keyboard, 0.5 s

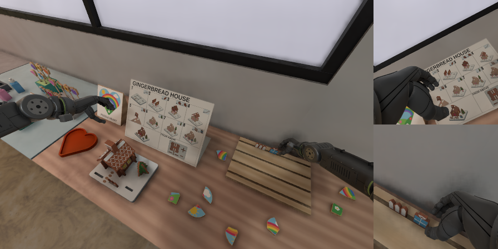R 456 642 442, -30 94 17, 45 -1 89, 28, tips 12 19 105, 18 60 106, 3 60 105, -11 59 102, -23 63 92. L -296 402 436, 39 90 18, -34 32 -88, 45, tips 12 -10 104, 18 -68 106, 4 -68 105, -10 -69 102, -23 -70 92. Base. Camera 703, 0 72 69, 100 0 0

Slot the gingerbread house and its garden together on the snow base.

R> a20 f14 w12 x19 thumb 0 7 0 index 0 -9 0 middle 0 -8 0 ring 0 -10 0 little 0 -7 0
